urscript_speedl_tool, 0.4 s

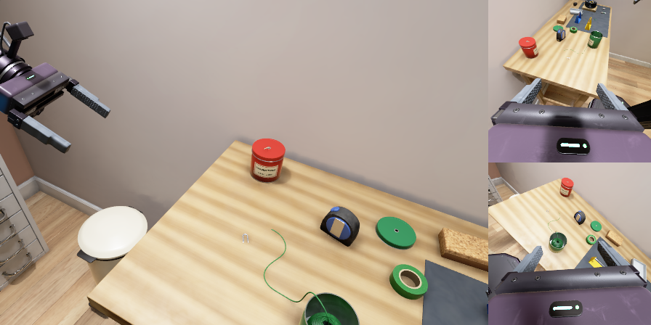R 187 268 117, -1 66 75, 89 -33 30, 110. L -260 325 479, 82 55 -19, -21 -2 -98, 110. Base. Camera 540, 5 63 78, 100 -7 0

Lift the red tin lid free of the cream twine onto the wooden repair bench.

speedl(in_tool([-0.004, 0.009, 0.010, 0.00, 0.00, 0.00]), a=5) # right
rq_move(0) # right
speedl(in_tool([0.002, -0.008, 0.010, 0.00, 0.00, 0.00]), a=5) # left
rq_move(0) # left
set_base([0.176, -0.079, 0.000])
